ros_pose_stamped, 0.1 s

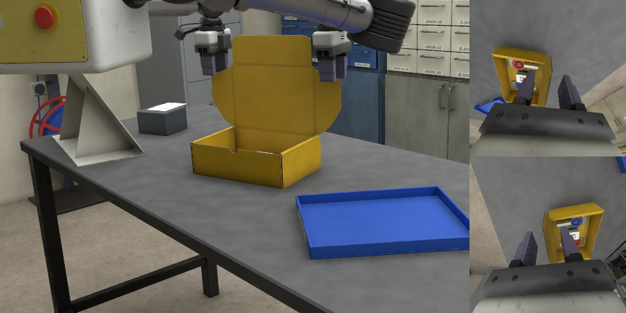R 534 -372 237, 0 -1 -100, -97 26 0, 43. L 628 -32 237, -1 1 -100, 96 -27 -1, 42. Base. Camera -908 -695 484, 89 36 -28, 36 -93 -7
right_pose: {position: {x: 0.5336, y: -0.3718, z: 0.2367}, orientation: {x: 0.609, y: -0.793, z: 0.002, w: 0.002}}
right_gripper: {position: 0.0428}
left_pose: {position: {x: 0.6282, y: -0.0316, z: 0.2371}, orientation: {x: -0.795, y: -0.606, z: 0.000, w: 0.004}}
left_gripper: {position: 0.0425}
base: {forward: 0.0000, left: 0.0000, turn_left: 0.000}

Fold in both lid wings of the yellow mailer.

right_pose: {position: {x: 0.5332, y: -0.3720, z: 0.2093}, orientation: {x: 0.608, y: -0.794, z: 0.003, w: 0.001}}
left_pose: {position: {x: 0.6271, y: -0.0317, z: 0.2098}, orientation: {x: -0.793, y: -0.610, z: -0.001, w: -0.003}}
